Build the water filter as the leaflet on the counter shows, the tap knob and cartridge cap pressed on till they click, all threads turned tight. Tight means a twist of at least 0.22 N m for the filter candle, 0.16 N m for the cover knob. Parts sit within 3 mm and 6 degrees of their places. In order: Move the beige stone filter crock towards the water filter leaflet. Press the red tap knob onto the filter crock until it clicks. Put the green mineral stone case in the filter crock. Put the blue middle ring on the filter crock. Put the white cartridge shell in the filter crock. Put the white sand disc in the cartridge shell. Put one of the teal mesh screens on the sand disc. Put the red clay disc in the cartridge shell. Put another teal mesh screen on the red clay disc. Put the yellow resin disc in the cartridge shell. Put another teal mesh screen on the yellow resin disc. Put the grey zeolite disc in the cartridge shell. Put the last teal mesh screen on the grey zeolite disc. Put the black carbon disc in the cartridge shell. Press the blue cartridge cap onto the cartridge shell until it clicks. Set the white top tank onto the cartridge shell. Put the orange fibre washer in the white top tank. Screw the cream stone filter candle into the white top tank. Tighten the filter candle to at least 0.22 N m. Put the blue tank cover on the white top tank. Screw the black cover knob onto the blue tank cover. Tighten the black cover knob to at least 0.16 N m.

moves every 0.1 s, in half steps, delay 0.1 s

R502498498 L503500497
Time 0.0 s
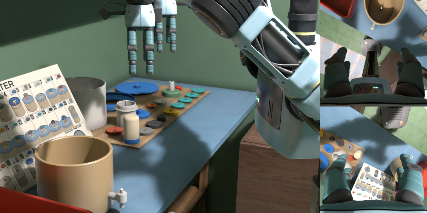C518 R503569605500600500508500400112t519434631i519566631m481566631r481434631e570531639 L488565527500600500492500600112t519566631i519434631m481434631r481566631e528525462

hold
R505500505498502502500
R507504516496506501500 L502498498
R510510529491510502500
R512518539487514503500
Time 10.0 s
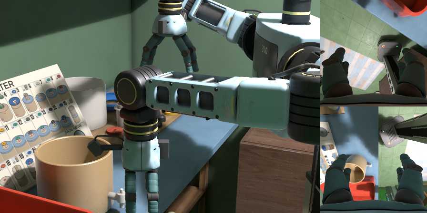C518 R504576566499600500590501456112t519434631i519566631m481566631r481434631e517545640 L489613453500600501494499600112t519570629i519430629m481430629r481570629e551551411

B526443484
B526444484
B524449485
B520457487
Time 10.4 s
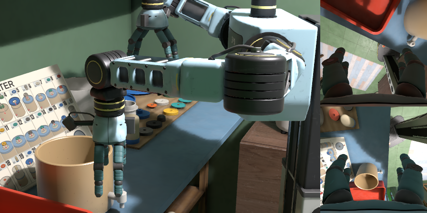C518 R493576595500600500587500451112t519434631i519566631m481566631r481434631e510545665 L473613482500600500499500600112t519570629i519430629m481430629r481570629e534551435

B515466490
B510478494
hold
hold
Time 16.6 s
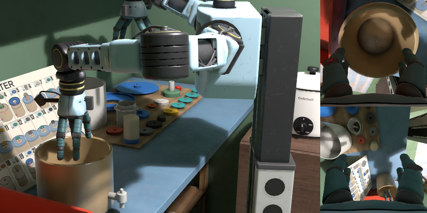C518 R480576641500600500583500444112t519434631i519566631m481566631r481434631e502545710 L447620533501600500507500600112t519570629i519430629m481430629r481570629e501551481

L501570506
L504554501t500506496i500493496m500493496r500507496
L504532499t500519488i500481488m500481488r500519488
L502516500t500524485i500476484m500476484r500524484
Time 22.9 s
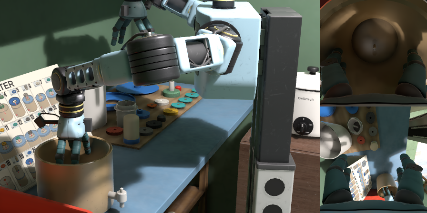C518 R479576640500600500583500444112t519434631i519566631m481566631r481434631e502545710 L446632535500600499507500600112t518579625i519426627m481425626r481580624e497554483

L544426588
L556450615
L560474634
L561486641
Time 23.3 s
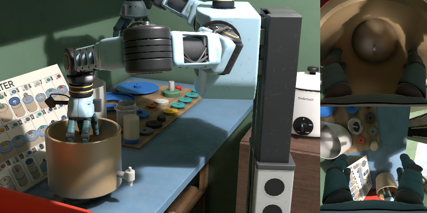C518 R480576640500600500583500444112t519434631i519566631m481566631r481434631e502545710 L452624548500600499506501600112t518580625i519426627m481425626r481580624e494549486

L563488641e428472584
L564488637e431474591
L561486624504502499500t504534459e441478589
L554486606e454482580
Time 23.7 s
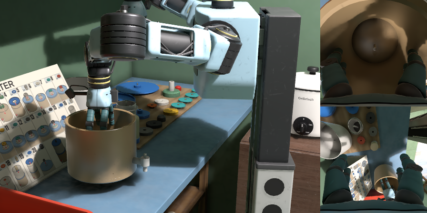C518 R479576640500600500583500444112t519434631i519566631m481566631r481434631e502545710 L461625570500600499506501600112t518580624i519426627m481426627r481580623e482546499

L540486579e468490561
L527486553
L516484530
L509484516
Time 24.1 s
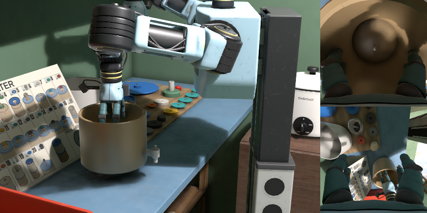C518 R479576641500600500583500444112t519434631i519566631m481566631r481434631e502545710 L467625583500600500506500600112t518580624i519426627m481426627r481581623e476544511

hold
hold
L504486501
hold
hold
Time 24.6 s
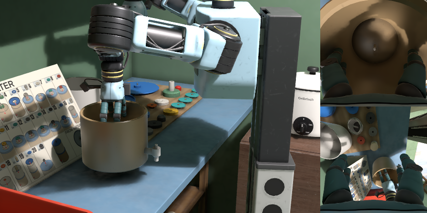C518 R479576641500600500583500444112t519434631i519566631m481566631r481434631e502545710 L467625584500600500507500600112t518580624i519426627m481426627r481581623e475544512

Lt505534459
hold
L504498499
L505516497
L505528495
L505532495
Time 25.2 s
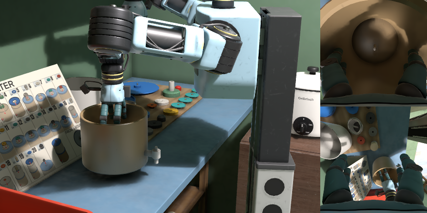C518 R479576641500600500583500444112t519434631i519566631m481566631r481434631e502545710 L467627584500600500507500600112t518580624i519426627m481426627r481581623e475545512

L505524495
L505518497
L506512499
L504510499
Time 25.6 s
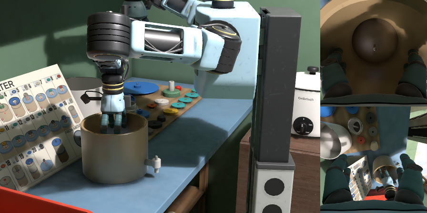C518 R479576641500600500583500444112t519434631i519566631m481566631r481434631e502545710 L467633583500600500507500600112t518580624i519426627m481426627r481580623e473548513

L504510499
hold
hold
hold
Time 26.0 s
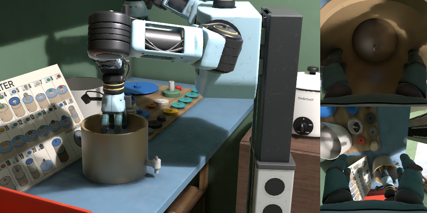C518 R480576641500600500583500444112t519434631i519566631m481566631r481434631e502545710 L467634584500600499507501600112t518580624i519426627m481426627r481580623e473548514

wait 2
Lt500514489i500480486m500480487r500513490
Lt500508494i500485491m500486492r500508495
Lt500499501i500495498m500495498r500498502
Lt500490505i500504503m500505502r500490506
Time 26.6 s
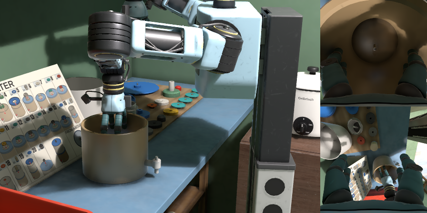C518 R480576641500600500583500444112t519434631i519566631m481566631r481434631e502545710 L467633584500600499507501600112t518579624i519426627m481425627r481580624e473548514

Lt500487507i500508504m500509504r500487507
L503506495
Li500506502
Li500503501
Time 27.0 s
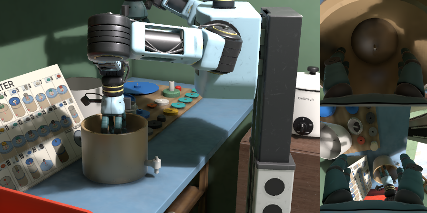C518 R479576641500600500583500444112t519434631i519566631m481566631r481434631e502545710 L467635583500600500507500600112t518567631i519432630m481432630r481568631e473549513

hold
R503492505t500509500i500491500m500491500r500509500 L502490498r500499500
R505474513t500512500i500488500m500488500r500512500e517482508 L502464498t500500499
R509470535t500511500i500489500m500489500r500511500e536480520 L502432498
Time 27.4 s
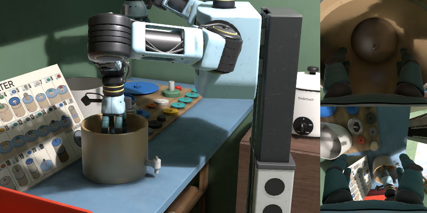C518 R480576641500600500583500444108t519439632i519562632m481562632r481438632e502545710 L467634583500600501507499600112t518566632i519434631m481434631r481566631e473549513

R515492571500502500500t500511499i500490499m500490499r500510499 L503404495500498500500
R522524603500504500500t500511500i500489500m500489500r500511500 L503392488500490500500
R526548625t500511500i500489500m500489500r500511500 L504400474498478500500
R526558633500506500500t500512500i500488500m500488500r500512500 L503416460498464498500e539464455
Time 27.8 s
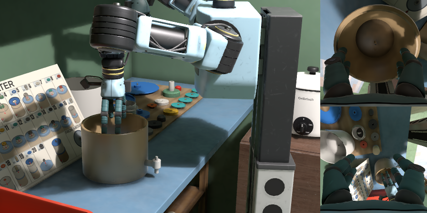C518 R482575652499600499582500443080t519453631i519549631m481549631r481451631e511545716 L467620582500600501504499600112t518566631i519434631m481434631r481566631e476543510

R526560633t500512500i500489500m500489500r500511500 L503438448498456498500
R526560631502506498500t500512500i500489500m500489500r500511500 L505452442500450498500
R528560631t500505500i500488500m500488500r500512500 L505462440500448500500
R528562633504504499500t500505500i500495500m500495500r500505500 L503466439498448500500
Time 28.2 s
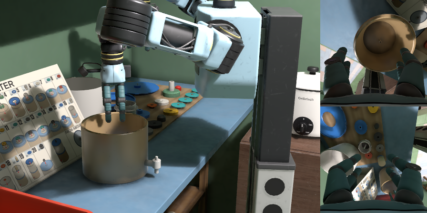C518 R485585674500600498581499441054t519467631i519537631m481537631r481463631e533555725 L468609575500600502480498598112t518566631i519434631m481434631r481566631e483539502

R527562635504504501500t500503500i500495500m500495500r500505500 L503468439498448500500
R529562636504504501500t500507499i500491498m500491498r500509498 L503468439498448498500
R534562634504506501500t500502500i500497500m500497500r500503500 L503468439498448500500
R538562631e596514474 L506468438498448500500
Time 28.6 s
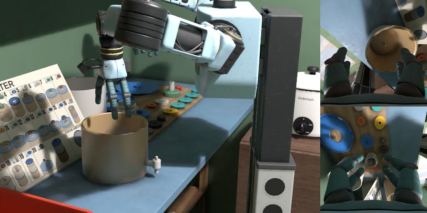C518 R489595695500600498580499440040t519472631i519528631m481528631r481472631e554560726 L468604565500600502453498589112t518566631i519434631m481434631r481566631e490539493

R543562630504506501500e586514472 L504466437498448500500e550506460
R550562628i500501500m500501500r500499500e578512470 L503466439498448498500
R556562625502504500500e568506470 L503466439498448498500
R565562623502504498500e564506469 L505468440498448498500
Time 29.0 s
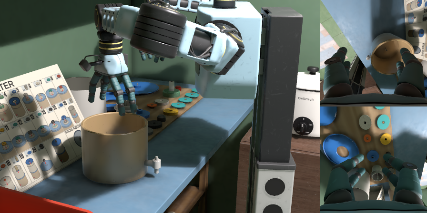C518 R495605716499600499578500437041t519471631i519529631m481529631r481471631e569562722 L469598556500600501430499572112t518566631i519434631m481434631r481566631e499540486

R572562618504506499500 L503468439498448500500
R577562615 L503468439498448500500
R582562612504504501500 L503466439498448500500
R584562613502504500500e538504476 L503466439498446500500
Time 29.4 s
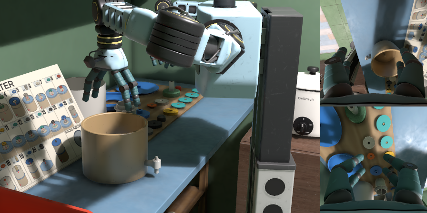C518 R506615735500600499576499435042t519471631i519529631m481529631r481471631e579563717 L469593546500600501413499549112t518566631i519434631m481434631r481566631e507543480

R586560611502504498500e524510483 L505466440498448500500
R586560611502506498500 L504470444498450500500
R584560611 L504474454498458500500
R584562611504506499500 L502482464498470498500
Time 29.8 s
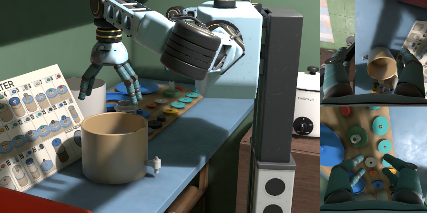C518 R518625753500600498575499434042t519471631i519529631m481529631r481471631e583564714 L470588537499600501403499523112t518566631i519434631m481434631r481566631e513548476

R584562613e488510508 L501490478498482498500
R578558611504504499500e476512515
R563554614504504501500e457518525 L501498496
R537544613e432514538
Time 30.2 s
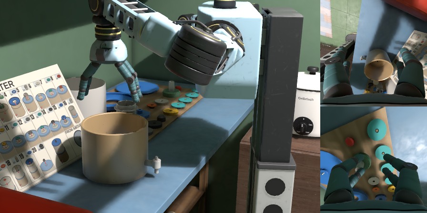C518 R531635771500600498573499432042t519471631i519529631m481529631r481471631e582565715 L470586534500600501401500513112t518566631i519434631m481434631r481566631e516550475

R492528611504502499500e399508547
R459512600e378502551
R448500577
R457494554
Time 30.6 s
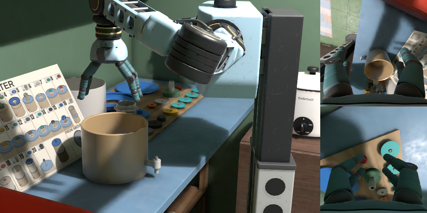C518 R530640788499600498572499431042t519471631i519529631m481529631r481471631e568567722 L470586534500600500401500513112t518566631i519434631m481434631r481566631e516549475

R474492533
R486494517
hold
hold
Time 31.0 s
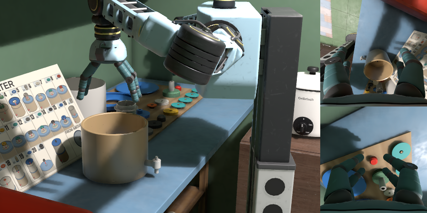C518 R526640793500600499572500431042t519471631i519529631m481529631r481471631e556566725 L470586534500600500401500513112t518566631i519434631m481434631r481566631e516550475

R500498500
hold
hold
hold
hold
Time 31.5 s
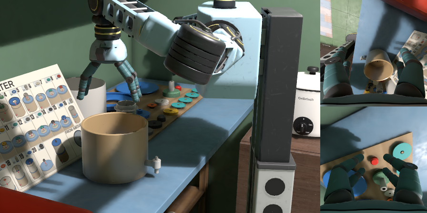C518 R525640794500600500572500431042t519471631i519529631m481529631r481471631e555566726 L470586534500600500401500513112t518566631i519434631m481434631r481566631e516550475

L503500497
R501496496 L501500494
hold
L501500494
R503498497
hold
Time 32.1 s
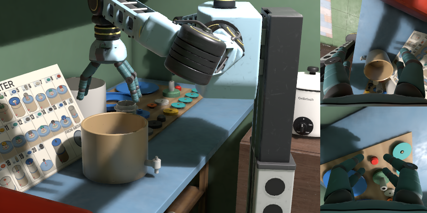C518 R525639794500600500572500431042t519471631i519529631m481529631r481471631e555566726 L469586534500600500401500513112t518566631i519434631m481434631r481566631e516550475

hold
R502522492
R501548488
R499570487
R500578490
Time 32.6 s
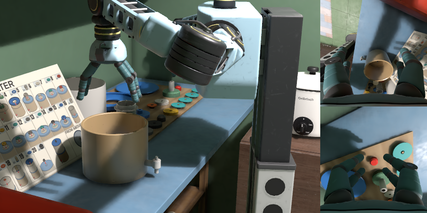C518 R525643793500600500572500431042t519471631i519529631m481529631r481471631e555566726 L469586533500600500401500513112t518566631i519434631m481434631r481566631e516550475

R501568494
R502550498
R502528500
hold
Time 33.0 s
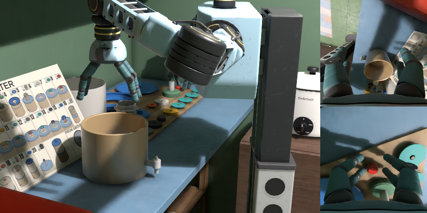C518 R525654791500600499572500431042t519471631i519529631m481529631r481471631e548567726 L469586534500600500401500513112t518566631i519434631m481434631r481566631e516550475

R504508499
Rt500499500
hold
hold
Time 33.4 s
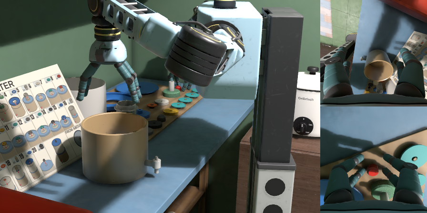C518 R525655791500600500572500431041t519472631i519529631m481529631r481471631e545567726 L470586533500600501401500513112t518566631i519434631m481434631r481566631e516550475

hold
R502502500t500498501i500501501m500501501r500499501
R504498501t500504501i500496501m500496501r500504501
R504496501t500504500r500504500
Rt500505500i500495500m500495500r500505500
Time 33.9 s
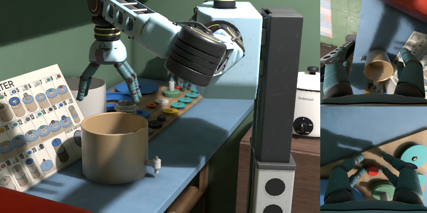C518 R525655792500600500572500431041t518472631i519529631m481529631r481472631e546567726 L469586533500600500401500513112t518566631i519434631m481434631r481566631e516550475

Rt500506500i500494500m500494500r500506500
Rt500505500i500494500m500494500r500505500
Rt500505500i500494500m500494500r500505500
R500498498t500506500i500494500m500494500r500506500
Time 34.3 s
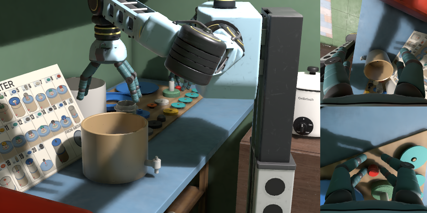C518 R525655792500600500572500431028t518478631i519522632m481523631r481478631e547567726 L469586533500600500401500513112t518566631i519434631m481434631r481566631e516550475

Rt500506500i500494500m500497500r500502500
Rt500506500i500494500m500499500r500500499
Rt500506499i500494499m500499499r500500499
Rt500506500i500494500
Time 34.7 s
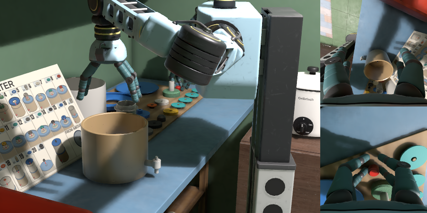C518 R525655792500600500572500431015t518485631i519516632m481521632r481479632e547567726 L469586533500600500401500513112t518566631i519434631m481434631r481566631e516550475

Rt500505500i500494500
Rt500505500i500495500
Rt500505500i500494500
Rt500501500i500498500m500498500
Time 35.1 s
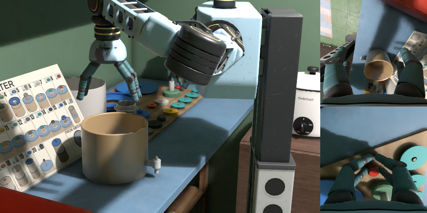C518 R525655792500600500572500431002t518492631i519510631m481521631r481478631e547567726 L469586533500600500401500513112t518566631i519434631m481434631r481566631e516550475

Rt500503498i500494497m500492498r500507498
Rt500507496i500488494m500486495r500514496
Rt500509495i500485492m500482494r500517494
Rt500503498i500495497m500493497r500507498
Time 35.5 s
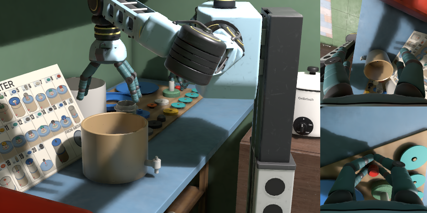C518 R525655792500600500572500431000t518494630i519506631m481519631r481479631e547567726 L469586533500600500401500513112t518566631i519434631m481434631r481566631e516550475

Rt500501500i500498499m500496499r500504499
Rt500499500i500499499
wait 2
Rt500501500
Rt500505498i500492497m500489497r500510497
Rt500510496i500486493m500483494r500516494
Rt500507497i500490495m500487495r500512496
Rt500501500i500499499m500496499r500504499
Rt500499500
Ri500499499
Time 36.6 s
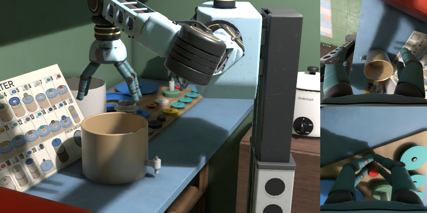C518 R525655792500600500572500431000t518494630i519506630m481519631r481479631e547567726 L469586533500600500401500513112t518566631i519434631m481434631r481566631e516550475

Rt500500499
Rt500501499
Rt500505498i500493497m500490496r500510497
Rt500509496i500487493m500484493r500516494
Rt500506498i500491496m500487496r500513496
Rt500501500i500499500m500496499r500504499
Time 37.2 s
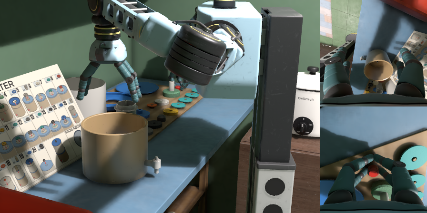C518 R525655792500600500572500431000t518494629i519506629m481518630r481480631e547567726 L469586533500600500401500513112t518566631i519434631m481434631r481566631e516550475

Rt500499500
hold
Rr500505499
Rt500503499i500496498m500493498r500507498
Rt500507497i500490495m500487495r500514495
Rt500509496i500487493m500484494r500517494
Rt500503499i500496498m500493498r500507498
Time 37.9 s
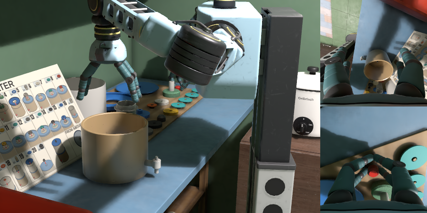C518 R525655792500600500572500431000t518494629i519506629m481518631r481480631e547567726 L469586533500600500401500513112t518566631i519434631m481434631r481566631e516550475

Rt500500501i500499500m500496499r500504499
Ri500500499
Ri500499500
Rt500501499
Rt500503498i500496498m500493498r500507498
Rt500506497i500490495m500487496r500513496
hold
Rt500501500i500499500m500496499r500504499
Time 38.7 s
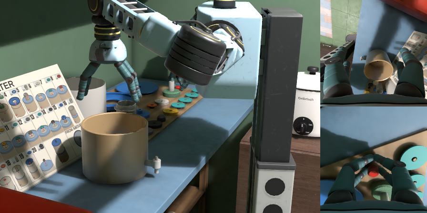C518 R525655792500600500572500431000t518494630i519506629m481518631r481480631e547567726 L469586533500600500401500513112t518566631i519434631m481434631r481566631e516550475

Rt500499500r500504499
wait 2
Rt500503499i500495498m500492498r500508498
Rt500508497i500490495m500486495r500514496
Rt500509496i500487493m500484493r500517494
Rt500502500i500497499m500494498r500506499
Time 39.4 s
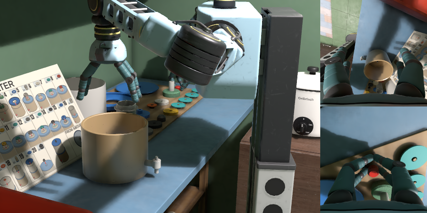C518 R525655792500600500572500431000t518494630i519506630m481518631r481480631e547567726 L469586533500600500401500513112t518566631i519434631m481434631r481566631e516550475

Rt500499500i500499500m500496499r500504499
Ri500500499
Ri500499500
Rt500501500
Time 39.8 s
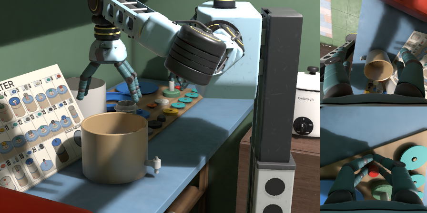C518 R525655792500600500572500431000t518492630i519506630m481519631r481479631e547567726 L469586533500600500401500513112t518566631i519434631m481434631r481566631e516550475

Rt500505498i500493497m500489497r500511497
Rt500509496i500487493m500483494r500517494
hold
Rt500501500i500498499m500495498r500506498
Rt500499500i500501500m500497499r500504499
hold
Rr500504499
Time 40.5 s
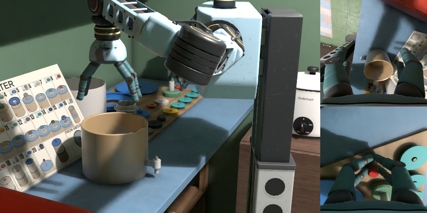C518 R525655792500600500572500431000t518493630i519507630m481519631r481480631e547567726 L469586533500600500401500513112t518566631i519434631m481434631r481566631e516550475

Rt500503499i500496498m500492498r500507498
Rt500507497i500490495m500486495r500513495
Rt500509496i500487494m500483494r500516494
Rt500505498i500493497m500489496r500511496
Rt500499501i500500501m500496499r500503499
Ri500501500
R501486496
R501462494i500499499e537490500
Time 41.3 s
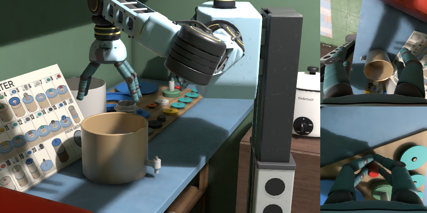C518 R525655792500600500572500431000t518493630i519507630m481519631r481480631e547567726 L469586533500600500401500513112t518566631i519434631m481434631r481566631e516550475

R498434483500502502500t500504498i500493497m500490497r500510497e566484496
R493410466500506500500t500508496i500487494m500484494r500516495
R484402441500512500500t500508496
R475404417502518500500t500502499i500497499m500494498r500507498 L503500497
